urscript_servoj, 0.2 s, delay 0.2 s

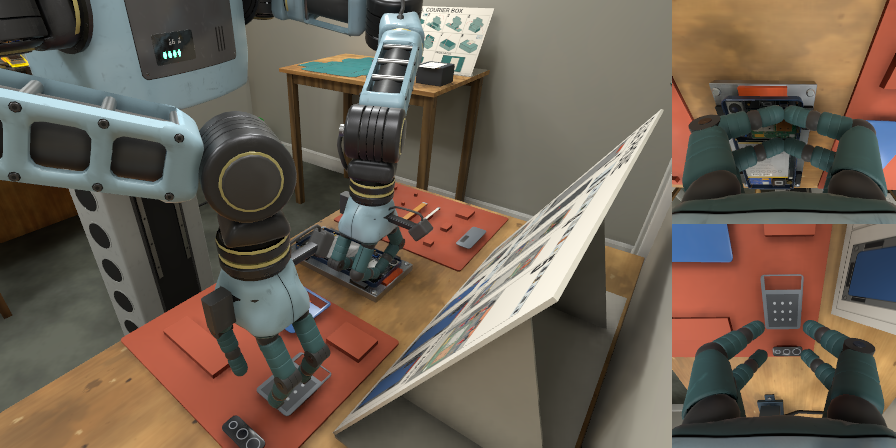R joints 97 63 -116 112 -95 70 -118, 427 -274 64, 0 0 -100, 97 -23 0, 39, tips 19 -28 131, 19 27 131, -19 27 131, -19 -28 131. L joints 82 6 -108 82 -93 71 -25, 425 -33 15, -3 1 -100, -20 -98 0, 0, tips 19 7 109, 19 -7 109, -19 -6 109, -19 6 109. Torso joints 678. Base. Camera 625 -497 405, -41 76 -51, 88 47 -2
servoj([1.6922, 1.1052, -2.0319, 1.9575, -1.6574, 1.2247, -2.0562]) # right
rq_move(166) # right
set_thumb([0.019, -0.028, 0.131]) # right
set_index([0.019, 0.027, 0.131]) # right
set_middle([-0.019, 0.027, 0.131]) # right
set_ring([-0.019, -0.028, 0.131]) # right
servoj([1.4398, 0.1112, -1.8873, 1.4322, -1.6284, 1.2388, -0.4294]) # left
rq_move(255) # left
set_thumb([0.019, 0.007, 0.109]) # left
set_index([0.019, -0.007, 0.109]) # left
set_middle([-0.019, -0.006, 0.109]) # left
set_ring([-0.019, 0.006, 0.109]) # left
set_torso([0.678])
set_base([0.000, 0.000, 0.0000])

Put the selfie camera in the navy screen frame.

rq_move(167) # right
set_index([0.019, 0.028, 0.131]) # right
set_middle([-0.019, 0.028, 0.131]) # right
servoj([1.4320, 0.1084, -1.8923, 1.4238, -1.6334, 1.2316, -0.4295]) # left
set_thumb([0.019, 0.005, 0.108]) # left
set_index([0.019, -0.004, 0.106]) # left
set_middle([-0.019, -0.004, 0.107]) # left
set_ring([-0.019, 0.004, 0.107]) # left
